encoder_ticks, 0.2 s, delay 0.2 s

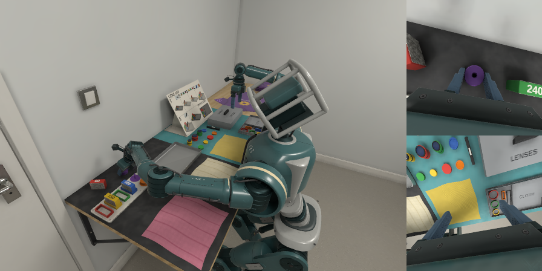R joints -3 119 20 97 122 -101 16, 363 -432 237, 0 0 -100, 0 -100 0, 110. L joints 92 25 -102 58 76 -56 42, 713 200 17, 54 1 -84, 1 -100 -1, 43. Torso joints 249. Base. Camera -15 723 716, 40 -76 -51, -88 -48 2
2015,3404,2271,3154,3431,904,2230,110,3099,2330,887,2712,2913,1415,2522,43,249,0,0,2048

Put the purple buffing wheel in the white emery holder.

2016,3404,2271,3154,3430,904,2231,110,3128,2343,893,2738,2924,1386,2522,33,250,0,0,2048
